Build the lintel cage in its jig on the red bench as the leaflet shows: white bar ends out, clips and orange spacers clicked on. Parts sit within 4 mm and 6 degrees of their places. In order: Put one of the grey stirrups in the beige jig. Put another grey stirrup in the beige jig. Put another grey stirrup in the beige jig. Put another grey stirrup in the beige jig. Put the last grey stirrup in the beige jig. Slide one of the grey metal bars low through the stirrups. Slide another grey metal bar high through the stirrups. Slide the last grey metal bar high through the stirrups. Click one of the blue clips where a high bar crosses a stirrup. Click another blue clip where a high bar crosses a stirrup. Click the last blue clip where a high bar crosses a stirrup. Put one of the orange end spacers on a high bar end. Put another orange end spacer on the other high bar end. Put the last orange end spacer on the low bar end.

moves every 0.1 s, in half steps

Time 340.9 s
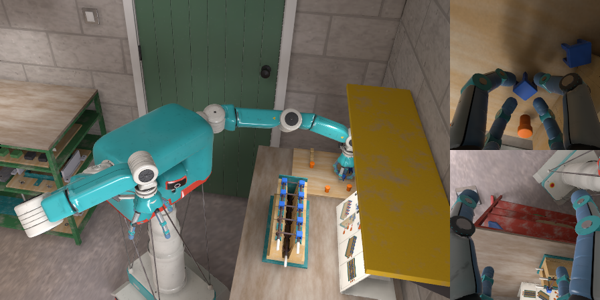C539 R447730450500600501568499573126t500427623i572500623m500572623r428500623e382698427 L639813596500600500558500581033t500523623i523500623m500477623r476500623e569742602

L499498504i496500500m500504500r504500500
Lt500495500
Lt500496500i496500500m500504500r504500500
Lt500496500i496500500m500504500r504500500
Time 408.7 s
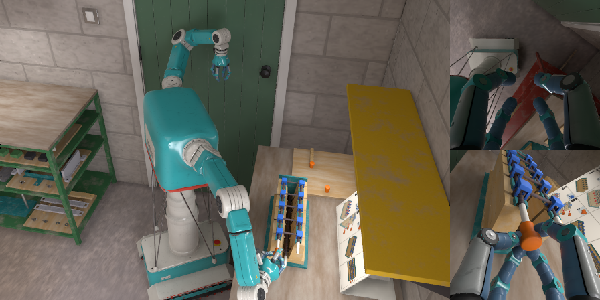C539 R548792468548521585583522449003t500490620i522500623m500507619r497500618e508735476 L496749707500600500542500591034t500523623i524500623m500476623r476500624e446722752

hold
hold
R496502499
hold
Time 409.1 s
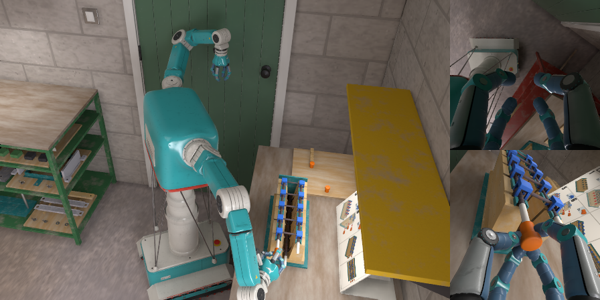C539 R548792468548521585583522449003t500490620i522500623m500507619r497500618e508735476 L496749707500600500542500591034t500523623i524500623m500476623r476500624e446722752

R497502498499502502500e495498496
R497502498503500500500e493508492
R496502499508496499500e501520493
R499506502514492498500
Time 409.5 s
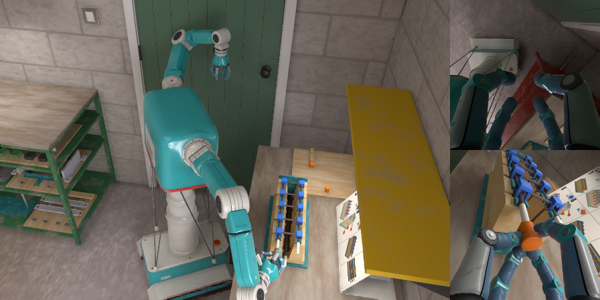C539 R548792468547520586583523449003t500490620i522500623m500507619r497500618e508736476 L496749707500600500542500591034t500523623i524500623m500476623r476500624e446722752

R499506502517492498500e493540487
R497504500511496499500
R498500503
R498500509t500514491m500481486
